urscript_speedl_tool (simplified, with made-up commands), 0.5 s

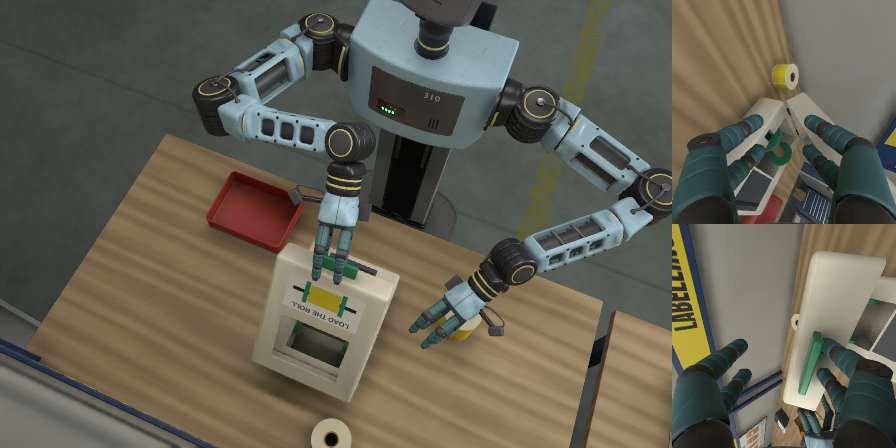R 7 948 359, -14 66 -74, 13 75 65, 74, tips 19 -45 131, 19 45 131, -19 45 131, -19 -45 131. L 197 1112 279, -67 57 -47, -47 -82 -33, 42, tips 19 29 131, 19 -29 131, -19 -29 131, -19 29 131. Base. Camera 1315, 2 91 42, 100 -2 0

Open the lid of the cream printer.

right: speedl(in_tool([0.052, -0.193, 0.123, 0.24, -0.14, -0.10]), a=5)
right: rq_move(93)
right: set_thumb([0.000, 0.000, 0.000])
right: set_index([0.000, 0.000, 0.000])
right: set_middle([0.000, 0.000, 0.000])
right: set_ring([0.000, 0.000, 0.000])
left: speedl(in_tool([0.000, 0.000, 0.000, 0.00, 0.00, 0.00]), a=5)
left: rq_move(159)
left: set_thumb([0.000, 0.000, 0.000])
left: set_index([0.000, 0.000, 0.000])
left: set_middle([0.000, 0.000, 0.000])
left: set_ring([0.000, 0.000, 0.000])
set_base([0.000, 0.000, 0.000])
